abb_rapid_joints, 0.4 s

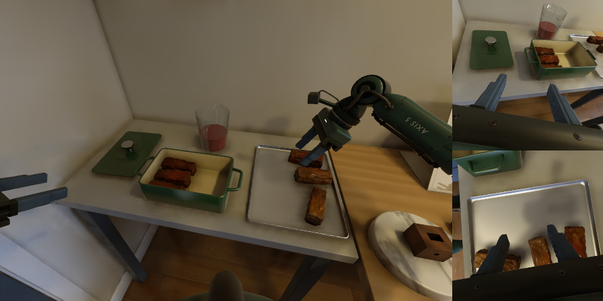R joints 65 45 -54 83 -88 87 -52, 539 -215 905, 6 47 -88, 99 -12 0, 62. L joints -20 37 46 134 83 -75 157, 374 353 959, 75 -43 -49, -50 -87 -1, 65. Torso joints 331. Base. Head 0 40. Camera 114 0 1269, 77 0 -64, 0 -100 0
T_ROB_R: MoveAbsJ [65.0,45.4,-53.8,82.5,-87.5,87.3,-51.9], vmax, fine, tool0;
T_ROB_R: g_MoveTo 61.5;
T_ROB_L: MoveAbsJ [-20.3,37.1,46.3,134.1,83.1,-74.6,156.7], vmax, fine, tool0;
T_ROB_L: g_MoveTo 65.3;
Set_torso [330.8];
Set_base [0.0,0.0,0.0];
Set_head [0.0,39.9];

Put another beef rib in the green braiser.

T_ROB_R: MoveAbsJ [65.3,50.5,-52.9,76.6,-86.1,90.9,-62.6], vmax, fine, tool0;
T_ROB_R: g_MoveTo 65.5;
Set_base [-0.2,0.0,0.0];
